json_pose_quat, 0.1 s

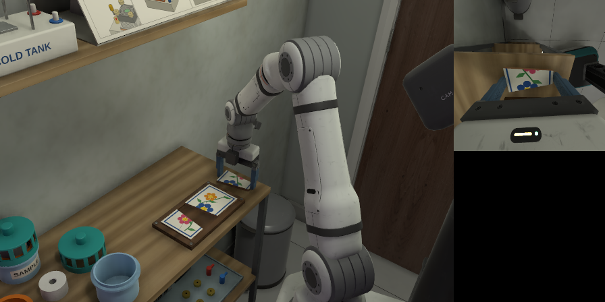R 396 -347 837, 0 0 -100, -99 14 0, 99. Camera 61 656 1643, 29 -78 -56, -93 -37 5
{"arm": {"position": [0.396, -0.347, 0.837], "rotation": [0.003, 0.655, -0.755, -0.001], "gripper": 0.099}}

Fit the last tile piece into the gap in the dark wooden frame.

{"arm": {"position": [0.396, -0.347, 0.847], "gripper": 0.088}}
